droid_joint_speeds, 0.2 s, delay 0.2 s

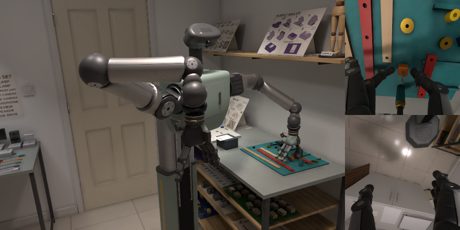R joints 162 61 -142 130 -84 31 56, 378 -347 405, 0 -1 -100, 0 100 -1, 126, tips 0 -75 145, 23 74 147, 0 74 147, -23 74 147. L joints 101 108 -134 85 -56 -1 -42, 194 686 41, 0 0 -100, 35 94 0, 33, tips 0 26 145, 23 -98 133, 0 -25 147, -23 -98 133. Torso joints 834. Base. Camera 935 -904 800, -73 62 -27, 66 75 -5

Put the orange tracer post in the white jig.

[0.01, 0.01, 0.00, 0.00, 0.00, 0.00, 0.00, 0.00, 0.000, 0.000, 0.000, 0.000, 0.000, 0.000, 0.000, 0.000, 0.000, 0.000, 0.000, 0.000, 0.00, 0.01, 0.00, 0.00, 0.00, 0.00, 0.00, 0.90, 0.000, -0.034, 0.000, 0.000, 0.000, 0.000, 0.000, 0.037, 0.000, 0.000, 0.000, 0.000, 0.000, 0.000, 0.000, 0.00]
